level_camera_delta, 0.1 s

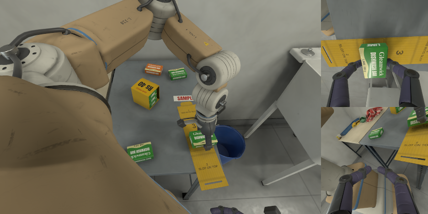R 141 508 34, -79 45 42, 62 54 57, 13, tips 0 -15 146, 0 14 147. L 154 522 274, 14 99 2, -16 0 99, 52, tips 0 34 146, 0 -34 146. Base. Head 53 51. Camera 1371, 0 78 62, 100 0 0

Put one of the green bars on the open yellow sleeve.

R500500500500500500499t500500500i500500500 L499504500500500500485t500482496i500526493 B500500500
